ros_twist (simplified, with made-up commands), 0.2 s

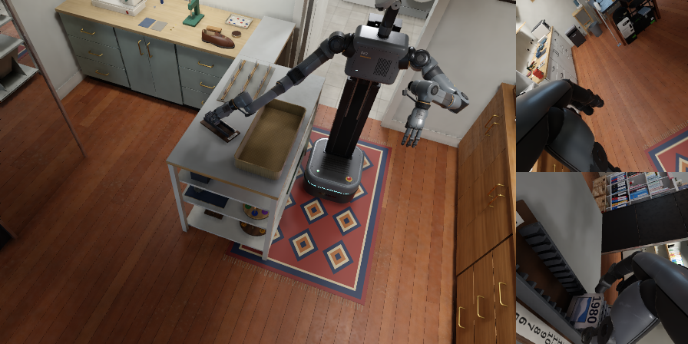R 479 -784 66, -23 -54 -81, 85 -52 11, 30, tips 18 14 123, 26 77 125, 6 44 70, -13 41 63. L 570 207 380, 0 0 -100, -100 0 0, 96, tips 17 13 122, 29 -106 123, 6 -107 125, -18 -107 121. Base. Camera 1910 -187 1583, -59 -13 -79, -29 96 6

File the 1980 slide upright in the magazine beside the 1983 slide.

right_twist: {linear: {x: 0.001, y: 0.001, z: -0.010}, angular: {x: 0.00, y: 0.00, z: 0.00}}
right_gripper: {position: 0.014}
right_thumb: {thumb_x: 0.000, thumb_y: 0.000, thumb_z: 0.000}
right_index: {index_x: 0.000, index_y: 0.000, index_z: 0.000}
right_middle: {middle_x: 0.000, middle_y: 0.000, middle_z: 0.000}
right_ring: {ring_x: 0.000, ring_y: 0.000, ring_z: 0.000}
left_twist: {linear: {x: 0.000, y: 0.000, z: 0.000}, angular: {x: 0.00, y: 0.00, z: 0.00}}
left_gripper: {position: 0.096}
left_thumb: {thumb_x: 0.000, thumb_y: 0.000, thumb_z: 0.000}
left_index: {index_x: 0.000, index_y: 0.000, index_z: 0.000}
left_middle: {middle_x: 0.000, middle_y: 0.000, middle_z: 0.000}
left_ring: {ring_x: 0.000, ring_y: 0.000, ring_z: 0.000}
cmd_vel: {linear: {x: 0.000, y: 0.000}, angular: {z: 0.00}}
